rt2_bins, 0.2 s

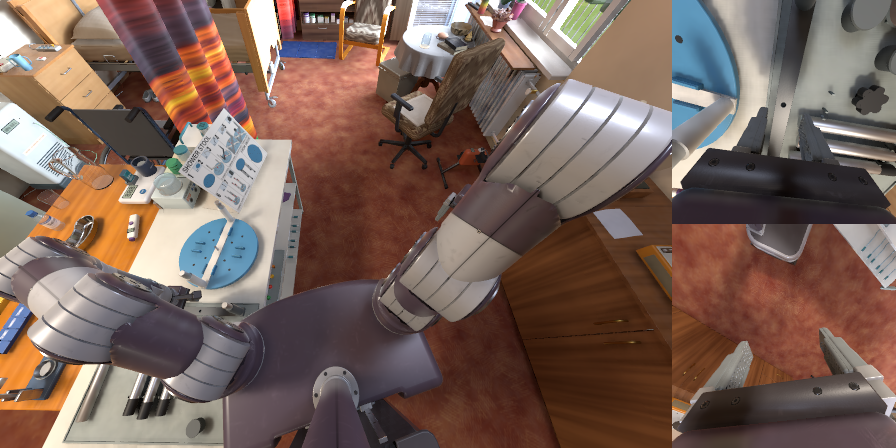R 203 -418 395, -1 0 -100, 85 53 -1, 94. L 279 436 94, 0 1 -100, -96 29 0, 45. Base. Camera 5 -18 926, 48 -14 -87, -27 -96 0

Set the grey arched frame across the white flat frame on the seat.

0 128 128 128 128 128 128 0 128 128 126 128 128 128 133 128 128 128
